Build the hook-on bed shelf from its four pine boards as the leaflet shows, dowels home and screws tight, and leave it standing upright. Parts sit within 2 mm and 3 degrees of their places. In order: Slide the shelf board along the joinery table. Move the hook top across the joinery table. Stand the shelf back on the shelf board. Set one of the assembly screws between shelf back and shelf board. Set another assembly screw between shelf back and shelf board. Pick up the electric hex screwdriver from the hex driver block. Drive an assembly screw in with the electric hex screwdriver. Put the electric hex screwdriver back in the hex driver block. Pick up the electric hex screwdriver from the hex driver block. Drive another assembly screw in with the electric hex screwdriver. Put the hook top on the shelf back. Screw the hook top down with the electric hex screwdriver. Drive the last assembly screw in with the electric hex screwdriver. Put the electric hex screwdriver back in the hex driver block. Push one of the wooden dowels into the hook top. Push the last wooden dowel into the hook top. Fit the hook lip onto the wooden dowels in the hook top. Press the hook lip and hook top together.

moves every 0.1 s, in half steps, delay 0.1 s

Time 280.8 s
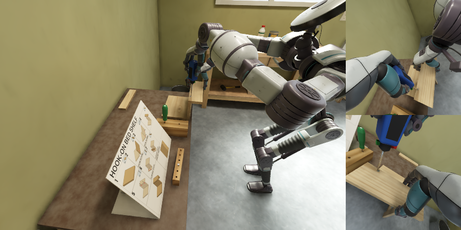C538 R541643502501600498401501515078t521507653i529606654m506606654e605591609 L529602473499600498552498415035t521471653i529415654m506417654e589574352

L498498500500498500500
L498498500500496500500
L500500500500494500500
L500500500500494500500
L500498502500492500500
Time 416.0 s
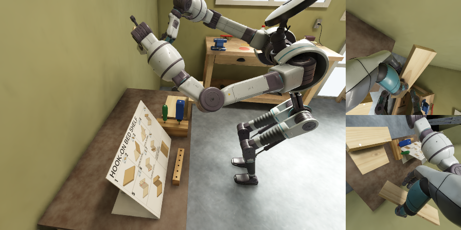C538 R485577524438573530502540408077t521509653i530606655m506607655e576558617 L468578520545511589557420481012t521462653i530432655m507429654e543613417

R544448478
R536458481e507466493
R523474488e506476495
R510488495
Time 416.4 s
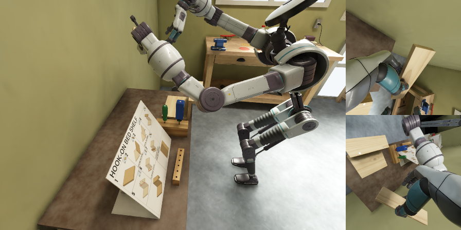C538 R493568520438572531502540408077t521509653i530606655m506607655e577553616 L468577520545511589557420481011t522462653i529432655m506430654e543613417

R502496500
hold
hold
hold
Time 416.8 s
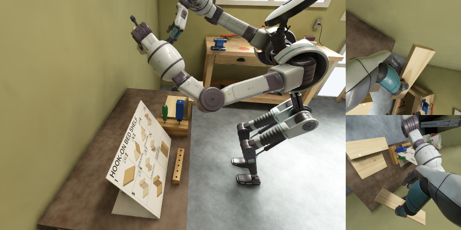C538 R494567519439573531502540408077t521509653i530606655m506607655e577552616 L468578520545511589557420481011t522462653i529432655m505430654e543613417

B495501500
B483505500
B469510501
R513492493 B456514501
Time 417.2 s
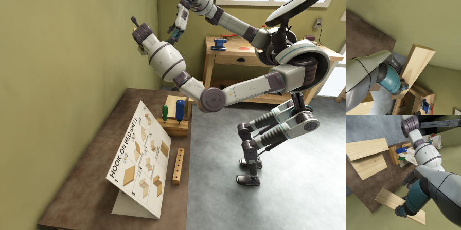C538 R496568518439573530502540408077t521509653i530606655m506607655e580552614 L471579519545511589556420481011t522462653i529432655m505430654e545613416

B447516502
B443517502
B445517502
B451515501
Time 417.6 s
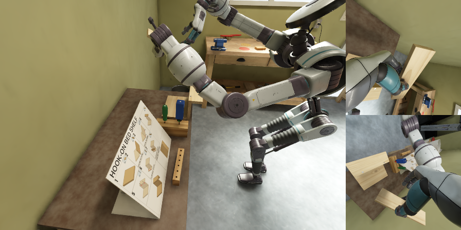C538 R523566504438572530502540408077t521509653i530606655m506607655e604552601 L497577505544511589557420481011t522462653i529432655m505430654e571613403

B461512501
B474508501
B488504500
hold
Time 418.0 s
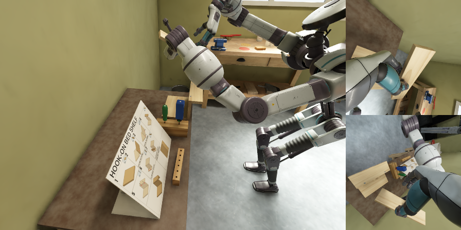C538 R534566498438572530502540408077t521509653i530606655m506607655e615552596 L508577499544511589558420481011t522462653i529432655m505430654e582613397

hold
Lt505455479m501515493
hold
hold
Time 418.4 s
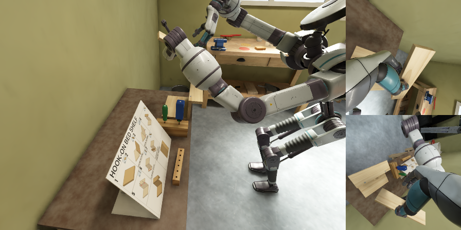C538 R532567499438573530502540408077t521509653i530606655m506607655e615552596 L506578500544511589557420481011t522462653i529432655m505430654e582613397

hold
hold
hold
hold
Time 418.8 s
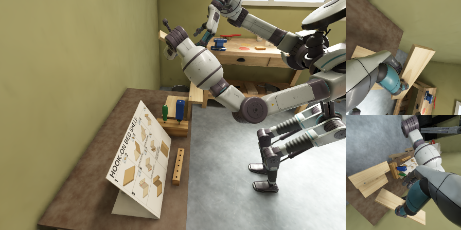C538 R533567499438573530502540408077t521509653i530606655m506607655e616552596 L507578500544511589557420481011t522462653i529432655m505430654e583613397

hold
R503490506500500498500t500502500i500498500m500497500 L514500497502498502500
R504480518498502496500t500504500i500496500m500495500 L528506494506496503500
R505464534493504493500 L549516490512492505500
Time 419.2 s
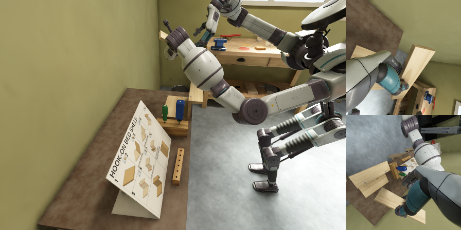C538 R533566500439573530503540408075t521510653i530606655m506605655e616552596 L509578500543510590558421481011t522462653i529432655m505430654e583614396

R506450550493506489500t500504500i500496500m500495500 L571522486517488507500
R508436564491506487500t500504500i500495500m500495500 L593526480521486508500
R508430572488508483500m500495500 L606532477525486510500
R506450568486510479500t500504500i500495500m499495500 L609542478527486510500
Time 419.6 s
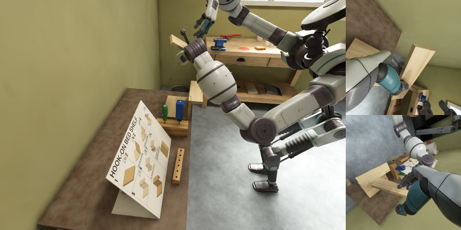C538 R535555511446580527502533406064t521515653i530600655m506599655e619550599 L524582497534501594564427478011t522462653i529432655m505430654e593630384

R503482552484512475500t500504500i500495500m499494500 L605550481527486510500
R494534521486512475500t500504500i500495500m500494500 L595560482525486510500t504455479e599602437
R489576489488510479500t500504500i500494500m500494500e490538503 L587566482525486510500e604582429
R487600469490510483500t500504500i500494500m500494500e486544503 L583574483525486510500e610546408
